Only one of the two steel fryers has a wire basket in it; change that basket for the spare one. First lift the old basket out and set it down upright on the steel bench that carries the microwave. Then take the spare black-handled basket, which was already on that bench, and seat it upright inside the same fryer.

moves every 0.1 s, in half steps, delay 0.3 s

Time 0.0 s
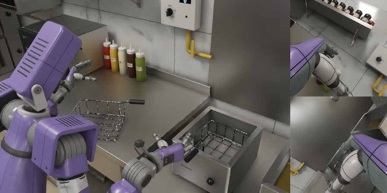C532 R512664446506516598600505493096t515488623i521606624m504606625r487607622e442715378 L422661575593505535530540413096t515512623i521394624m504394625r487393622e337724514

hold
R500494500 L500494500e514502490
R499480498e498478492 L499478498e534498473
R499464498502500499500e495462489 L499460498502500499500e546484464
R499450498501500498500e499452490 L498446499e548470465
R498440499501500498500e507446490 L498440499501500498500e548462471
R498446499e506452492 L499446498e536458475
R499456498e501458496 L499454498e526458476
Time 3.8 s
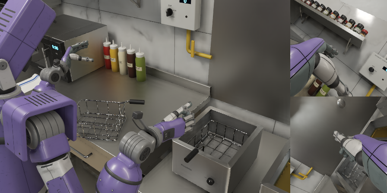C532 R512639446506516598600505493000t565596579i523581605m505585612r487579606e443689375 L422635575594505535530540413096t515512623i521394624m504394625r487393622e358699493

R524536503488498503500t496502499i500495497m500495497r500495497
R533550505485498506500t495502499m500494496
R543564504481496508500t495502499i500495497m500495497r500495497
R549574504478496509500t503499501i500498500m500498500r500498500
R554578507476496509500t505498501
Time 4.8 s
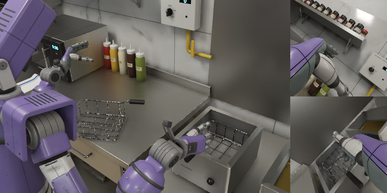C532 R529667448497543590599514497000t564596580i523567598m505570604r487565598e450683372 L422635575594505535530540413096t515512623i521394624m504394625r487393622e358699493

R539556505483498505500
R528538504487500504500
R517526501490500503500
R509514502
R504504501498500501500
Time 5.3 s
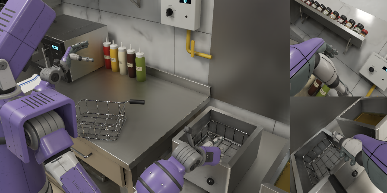C532 R542686450490560579598521496000t565596580i523567598m505570604r487565598e462677375 L422635575594505535530540413096t515512623i521394624m504394625r487393622e358699493

hold
hold
hold
R494508502
R487516506
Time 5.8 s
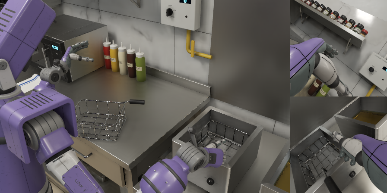C532 R543688450489562578598522496000t565596580i523567598m505570604r487565598e463677375 L422635575594505535530540413096t515512623i521394624m504394625r487393622e358699493

R479526513
R472534517
R467540516
R466540518
R468534520
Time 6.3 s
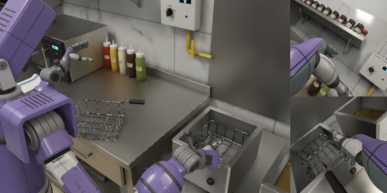C532 R539694452489562578598522496000t565596580i523567598m505570604r487565598e459680375 L422635575594505535530540413096t515512623i521394624m504394625r487393622e358699493

R471530521
R478520523
R481510527
R485504525
R490502522500502500500
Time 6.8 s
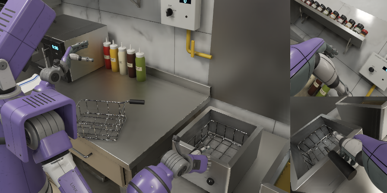C532 R531702458489562578598522496000t565596580i523567598m505570604r487565598e452685377 L422635575594505535530540413096t515512623i521394624m504394625r487393622e358699493

R492502517
R496502509
R499502502
hold
hold
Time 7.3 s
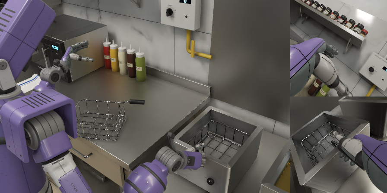C532 R528703463490562578598522495000t565596580i523567598m505570604r487565598e451687380 L422635575594505535530540413096t515512623i521394624m504394625r487393622e358699493

hold
Ri499491490m500490489r501491490
hold
Ri500492490m501491489r500492489
Ri501494490m501493489r500494489
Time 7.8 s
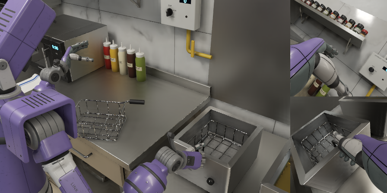C532 R528703463490562578598522495000t565596580i523567597m505569603r487564598e451688380 L422635575594505535530540413096t515512623i521394624m504394625r487393622e358699493

Ri500494490m500493488r500494489
Ri500494489m500493488r500494489
Ri500502502m500494488r500494488
Ri500502503m500496491r500496490
Rt499500500i500500499m500501500r500501500
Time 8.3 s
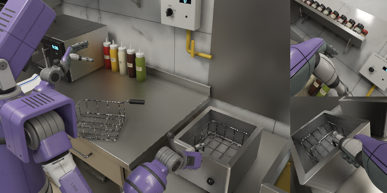C532 R528703463490562578598522495000t565596580i522553580m505554582r488551578e451688380 L422635575594505535530540413096t515512623i521394624m504394625r487393622e358699493

Rt497501499i500499498m500500499r500501500
Rt496502499i500499498r500500499
Rt495502499i500499497m500500498r500500498
R500498500501498498500t495502499m500500498r500500498
R502494501503498495500t495502499i500499497m500500498
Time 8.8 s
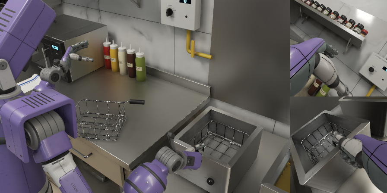C532 R528703463490562578597522495000t562597579i522553580m505550573r488547569e451688380 L422635575594505535530540413096t515512623i521394624m504394625r487393622e358699494

R504488501505496490500i500499497m500500497r500500497
R505480503510494485500m500500497
R505470503512494484500i500499497m500500497r500500497
R504456501509496489500m500500497
R502440501507498490500t502499501i500499496m500500497r500500498
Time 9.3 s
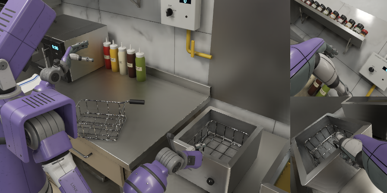C532 R529701463491559580599515499000t556599578i522551578m505550569r488548565e451688379 L422635575594505535530540413096t515512623i521394624m504394625r487393622e358699494

R501428502t505498501m500500497r500500498
R500426500t507497501m500500497r500500498
R500426500503498497500i500499496r500500498
R500424500m500500497r500500498
R500426500r500500498
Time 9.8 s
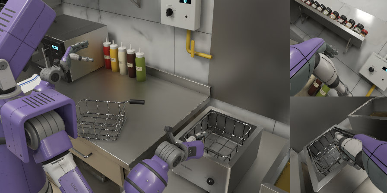C532 R529686464493556582599510502000t562597579i522550579m505550566r488548562e454685378 L422635575594505535530540413096t515512623i521394624m504394625r487393622e358699494

R500426500r500500498
R500428500m500500497r500500498
R500440500r500500498
R499458498r500500498
R499476498503500495500m501500497r500501498
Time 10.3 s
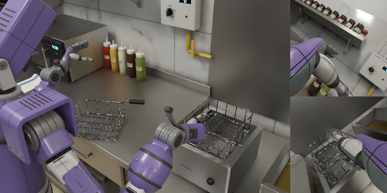C532 R529666464492556583599510502000t564595579i522550579m505549565r488547560e464678378 L422635575594505535530540413096t515512623i521394624m504394625r487393622e358699494

R500490500r499501498
Rr499501498
R500498500r500501497
R500498500505500496500
Rr500501497
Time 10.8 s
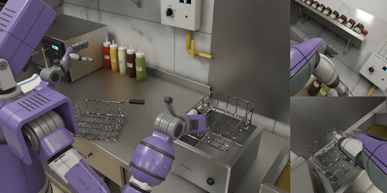C532 R530660464493556582600509502000t564595579i522550579m505549564r487546558e466675378 L422635575594505535530540413096t515512623i521394624m504394625r487393622e358699493

R500498500503500495500
Rr500501497
hold
R497494503r500501497 L500502500501500502500t500495501i500505501m500506500r500506500
R495490510503496497500 L499506498500498506500t500489501i500511501m500511500r500511500e488500503
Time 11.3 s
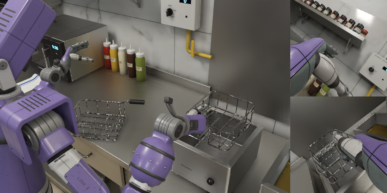C532 R530660464493556583600509502000t565595579i522550579m505549564r488545556e466676378 L422635575594505535530540413096t515512623i521394624m504394625r487393622e358699494

R488484524503492497500 L501514496499498511500t500489501i500512501m500512500r500512500e479502506
R481478541503488497500r500501497 L504522493501496516500t500488500i500512500m500512500r500512500e469502509
R474472560503482495500 L505534490501494525500t500488500i500511500m500512500r500512500e462502511
R468464576503478495500 L506540486503494530500t500488500i500511500m500512500r500512500e460500512
R463464588503474497500r499501498 L508546485501494533500t500488500i500511500m500512500r500512500e462500513
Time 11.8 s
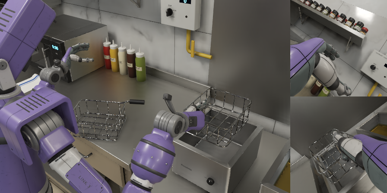C532 R528658467490555583599509506000t565595579i522550579m505549564r488544554e468674379 L422638574593510536529541414080t515501624i521407626m504406625r488405622e356699494

R461462593503472497500r499501498 L508548485502494535500t500497500i500501500m500501500r500505500e463498517
R461460593505472496500r500501498 L508546485502494535500t501486498i500507499m500503499r500505500e466494520
R459460595505474494500i500499495r500501498 L509548483502494537500t500499500i500504500m500504500e475494516
R458462598505472496500r500501498 L509550483502492537500t500498500m500505500e492498507
R459470595505472496500r500501498 L510548485502492535500t500495500i500503500m500501500
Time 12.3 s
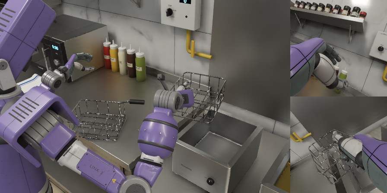C532 R517648492470556577595509531000t565595579i522550579m505549564r487543551e481667394 L424652571582539543520551416049t515484624i521421625m504419625r488421622e344699498

R459478595505474496500r500501498 L512548484502494535500t501482497i500509498m500503499
R461490593505474496500r500501498 L512548484502494537500t500501500i500499500m500501500
R463512586506476498500r500501498 L512550484502492537500t499507501
R466538577506480498500r500501498 L513550481502492537500i500495501e509498504
R472562562506482498500r500501498 L513550481502494537500e502492520
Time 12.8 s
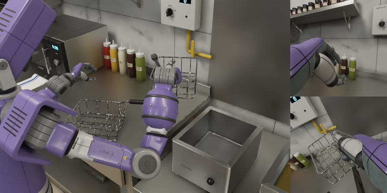C532 R505642517452557567584508554000t565595579i522549578m505549564r488543549e486662418 L426666567561562549507558419029t516471623i521430625m504425625r488424622e345699498

R479582548506486498500m500501497 L510550485502494535500e506492521
R482596539504490499500r500502498 L510550485500492535500e517498508
R486604531504492499500 L512548484502492535500
R489604528506494498500 L512544484501494533500e520496503
R490600524506494498500m501501497 L511538486500496527500e511492517
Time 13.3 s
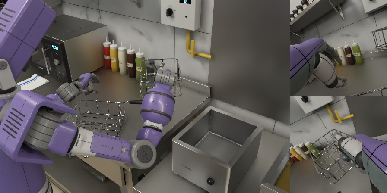C532 R498657532442556559575508566000t565595579i522549578m505549564r488542548e482666427 L428679563536576554494559420042t515481624i521425625m504425625r488424622e346698500

R489588520 L506528492501496518500e508492521
R491574513504496499500 L503520495501498512500e505496509
R496558507 L501508498500498506500
R499540502 L501502498499500502500
R500530500
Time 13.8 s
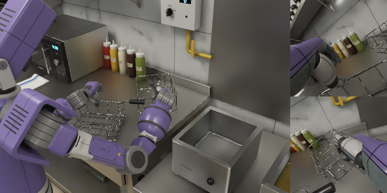C532 R495686539438556555570508571000t565595579i522549578m504549563r488542547e474676430 L430690560513581557483558420042t515481624i521425625m504425625r488424622e351697503

R500520500
R500510500
R499506498
R500502500504500501500
R498500501
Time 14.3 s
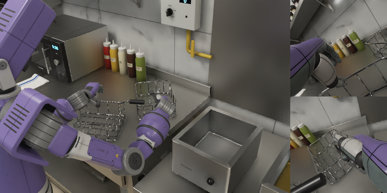C532 R495694539438556555570507571000t565595579i522549578m505549563r488542547e471678431 L430690559512582556483557420042t515481624i521425625m504425625r488424622e351697503

hold
hold
R498502501500500500500r499501498
Ri500502504m501499507r500497510
Ri500509514m500508531r501502533
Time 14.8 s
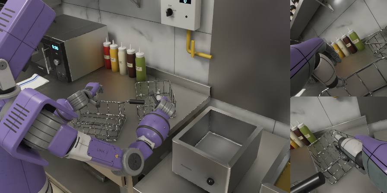C532 R495694539438556556570507571000t565595579i522549578m505549563r488542547e471678430 L430690559512582556483557420042t515481624i521425625m504425625r488424622e351697503

R500500500502500501500i500520521m500523542r500525553
Ri501525519r499530542
R500504500i501516508m500517513r499525521
Ri500508503m500511505r499510506
Rt499501501r500507502
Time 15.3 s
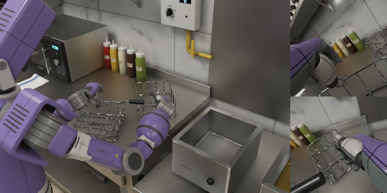C532 R494694539438556555570508571000t564595579i522567599m505567603r488559597e471678431 L430690559512582556483557420042t515481624i521425625m504425625r488424622e351697503

Ri500501501
R502504499r500503500
R508504498
R519502494t501500500
R529498492t501500500
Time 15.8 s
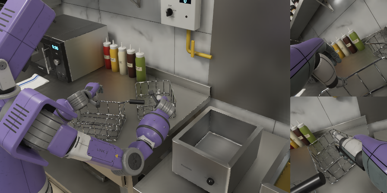C532 R495694539438556555570507571000t564596580i523575602m505578608r487572603e471678431 L430690559512582556483557420042t515481624i521425625m504425625r488424622e351697503

R538492487
R543480483t501499500
R544466481
R542456479t500499500
R530460483t499500500
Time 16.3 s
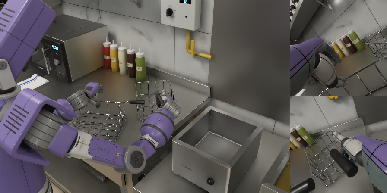C532 R503692537438555555570508571000t565596580i523575602m505578608r487572603e474675431 L430690559512582556483557420042t515481624i521425625m504425625r488424622e351697503

R519470488
R509484495
hold
hold
hold
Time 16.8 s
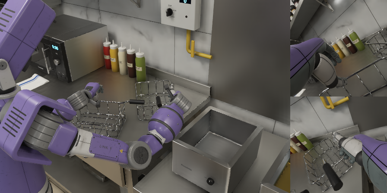C532 R510683533438555556570508571000t564595580i523575602m505578608r487572603e478670431 L430690559512582556483557420042t515481624i521425625m504425625r488424622e351697503

L501506504
L503516510
L504528520
L505536526
L505536526
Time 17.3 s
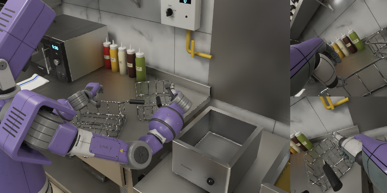C532 R510683533438555556570508571000t564595580i523575602m505578608r487572603e478670431 L430691560512582556483557420042t515481624i521425625m504425625r488424622e351697503

L504534522
L504530520500498500500
L503524516
L501516512
L500510508
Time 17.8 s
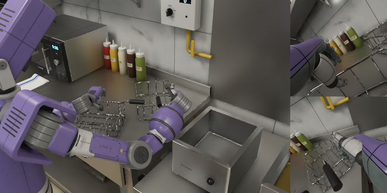C532 R510683533438555555570508571000t564595580i523575602m505578608r487572603e478670431 L431700566512582556483557420042t515481624i521425625m504425625r488424622e350697503

hold
hold
hold
Lt500494500i500505500m500505500r500505500
hold
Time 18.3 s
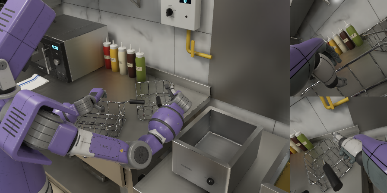C532 R510683533438555555570508571000t564595580i523575602m505578608r487572603e478670431 L432704568511582556483557420042t515481624i521425625m504425625r488424622e350697504

Lt500494500i500505500m500505500r500505500
Lt500495500i500505500m500505500r500505500
Lt500496500i500505500m500505500r500505500
Lt500496500i500506500m500505500r500505500
Lt500495500i500506500m500505500r500505500
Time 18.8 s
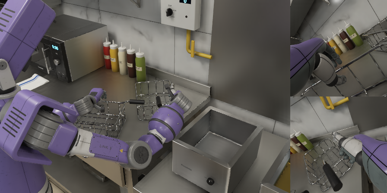C532 R510683533438555555570508571000t564595580i523575602m505578608r487572603e478670431 L432704568511582556483557420028t515474625i521431626m504431625r488430622e350697504

Li500506500m500505500r500505500
Lt500496500i500506500m500505500r500505500
Lt500495500i500506500m500505500r500505500
Lt500495500i500506500m500505500r500505500
Lt500495500i500506500m500505500r500505500
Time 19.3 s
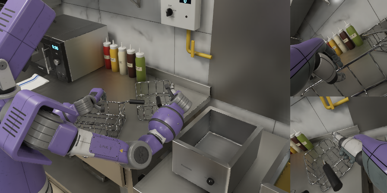C532 R510683533438555555570508571000t564595580i523575602m505578608r487572603e478670431 L432704568511582556483557420013t515468625i521440626m504439625r488438622e350697504

Lt500500499i500506500m500505500r500505500
Lt500501499i500502499m500505500r500501500
L500502500t500491498i500506498m500501499r500502499
Lt502477492i499512495m500503497r500503499
Lt504466485i498519491m500507495r501505498
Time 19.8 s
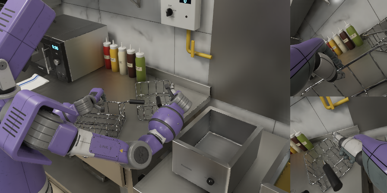C532 R510683533438555555570508571000t564595580i523575602m505578608r487572603e478670431 L432703568511582556483557420005t515466625i521446627m504446626r487444622e350697504

Lt505465482i498522489m501509495r501506497
L501498502502502499500t505467483r501507497
L503498503502504499500
L504498505502508499500
L507498508502514499500e481492520
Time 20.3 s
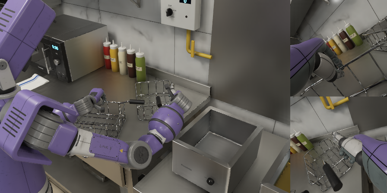C532 R510683533438555555570508571000t564595580i523575602m505578608r487572603e478670431 L432704568511582556483557419000t515462624i521447626m504446625r488444622e350697504

L510498514500520500500
L511498517500526500500
L514498519502530499500
L514498519501532498500
L514498519501532498500t503468484i499524488r500502499
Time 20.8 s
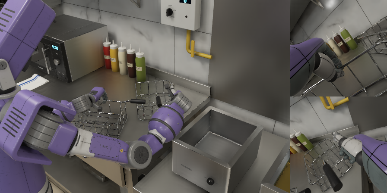C532 R510683533438555556570508571000t564595580i523575602m505578608r487572603e478670431 L434704571520583553470556423000t515461624i520446626m505447624r488447621e345694509

L513500517502532499500
L513500515502534499500
L513498515501534498500
L513500515501532498500
L513500515502534499500i498527487m500505497r500501500
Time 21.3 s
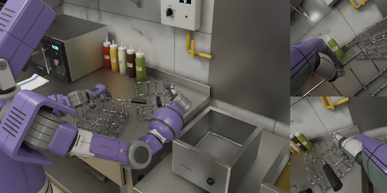C532 R510683533438555555570508571000t564595580i523575602m505578608r487572603e478670431 L438704575533582546451557434000t517461624i521445626m505448624r488449620e338690517

L513500515500534500500t500469485
L510498514499534498500
L510498512501534498500
L510500512502532499500
L508500512502530499500
